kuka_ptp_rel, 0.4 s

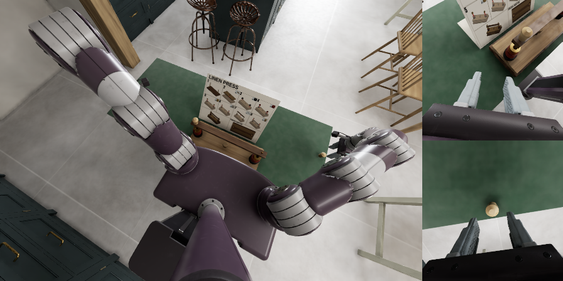R joints 33 73 7 52 -1 47 57, 507 -484 86, -1 -1 -100, 100 0 -1, 51. L joints 75 22 19 111 35 55 28, 236 428 273, 37 -44 -82, -77 -64 -1, 42. Torso joints 810. Base. Camera -8 25 860, 32 16 -93, 45 -89 0

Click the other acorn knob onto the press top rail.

R: PTP_REL {A1 0.00, A2 2.14, A3 -0.24, A4 -1.61, A5 0.02, A6 -0.13, A7 0.00}
